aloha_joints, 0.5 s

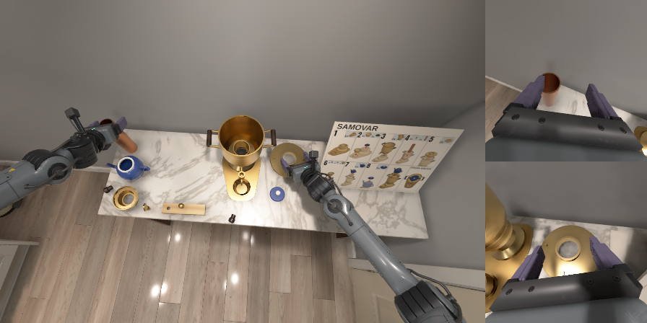R joints 12 30 -43 80 -2 -22 -143, 564 -174 83, 73 27 -62, 35 -94 0, 88. L joints 46 73 -82 95 -2 -32 -81, 580 490 240, 78 17 -61, 24 -97 4, 80. Torso joints 570. Base. Head 5 69. Camera 215 5 917, 36 3 -93, 8 -100 0
[0.809, 1.274, -1.426, 1.663, -0.038, -0.561, -1.420, 0.86, 0.201, 0.517, -0.752, 1.398, -0.043, -0.377, -2.494, 0.93, 0.570, 0.000, 0.000, 0.000, 0.080, 1.202]

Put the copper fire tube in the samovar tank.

[0.781, 1.227, -1.437, 1.514, 0.024, -0.500, -1.460, 0.86, 0.201, 0.517, -0.752, 1.399, -0.043, -0.378, -2.493, 0.93, 0.570, 0.000, 0.000, 0.000, 0.078, 1.202]
